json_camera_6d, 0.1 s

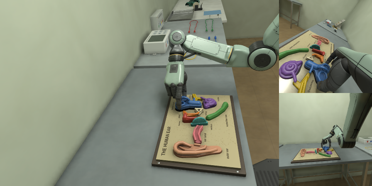R 184 28 946, 23 87 44, -40 50 -77, 48, tips 19 11 149, 19 102 150, 8 55 75, -13 52 68. Camera 583, -14 -85 -50
{"arm": {"position": [0.184, 0.028, 0.946], "rotation": [0.888, -0.003, -0.460, -0.397, 0.500, -0.770], "gripper": 0.048, "thumb": [0.019, 0.011, 0.149], "index": [0.019, 0.102, 0.150], "middle": [0.008, 0.055, 0.075], "ring": [-0.013, 0.052, 0.068]}}

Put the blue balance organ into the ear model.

{"arm": {"position": [0.185, 0.031, 0.946], "rotation": [0.886, -0.010, -0.464, -0.397, 0.501, -0.769], "gripper": 0.033, "thumb": [0.020, 0.028, 0.148], "index": [0.021, 0.084, 0.149], "middle": [0.008, 0.055, 0.075], "ring": [-0.013, 0.052, 0.068]}}
